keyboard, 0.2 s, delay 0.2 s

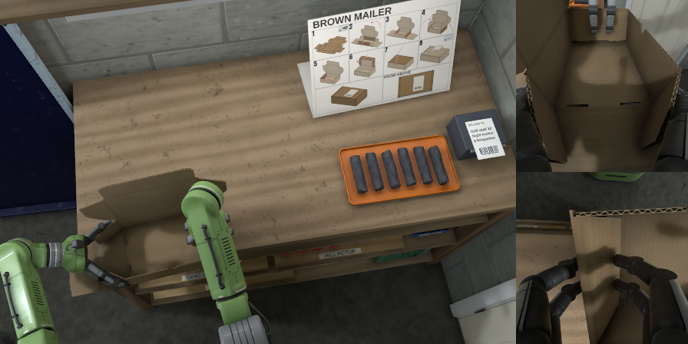R -136 1343 361, -4 100 -1, -97 -4 -22, 33, tips 18 -28 145, 18 21 144, -18 21 144, -18 -27 146. L -364 1355 316, 87 47 15, 17 0 -99, 126, tips 18 86 140, 18 -84 141, -18 -79 143, -18 80 143. Base. Camera 2204, -1 93 37, 100 1 0

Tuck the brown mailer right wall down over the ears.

R> d4 f2 x33 thumb 0 12 -7 index 0 -17 -11 middle 0 -16 -11 ring 0 15 -12 L> thumb 0 2 -2 index 0 -1 -1 middle 0 -3 -1 ring 0 3 -2
